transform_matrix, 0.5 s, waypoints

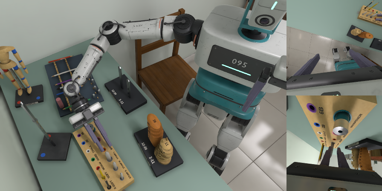R 532 -321 84, 32 79 -53, -93 36 -3, 24. L 349 128 417, 0 0 -100, 0 -100 0, 128. Base. Camera 761 -12 884, -52 -31 -80, -51 86 0
right matrix: -0.163 -0.932 0.323 0.532 -0.500 0.360 0.787 -0.321 -0.850 -0.033 -0.525 0.084; gripper: 0.024
left matrix: 1.000 0.000 -0.001 0.349 0.000 -1.000 -0.001 0.128 -0.001 0.001 -1.000 0.417; gripper: 0.128
base: 0.000 0.000 0.000

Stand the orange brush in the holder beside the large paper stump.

right matrix: 0.175 -0.983 0.058 0.447 -0.787 -0.104 0.608 -0.401 -0.591 -0.151 -0.792 0.084; gripper: 0.019
